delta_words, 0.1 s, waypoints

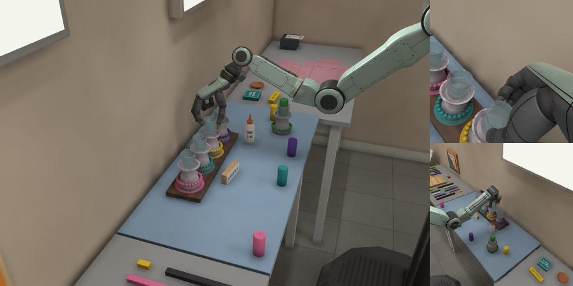R -24 720 1339, 1 98 -21, -100 0 -5, 43, tips 19 24 149, 30 86 150, 8 86 150, -13 51 67. Base. Camera 1699, 0 52 85, 100 1 0

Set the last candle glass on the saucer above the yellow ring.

R down 2 close 14t501509499i499496499m500495499r500500500 B500500500
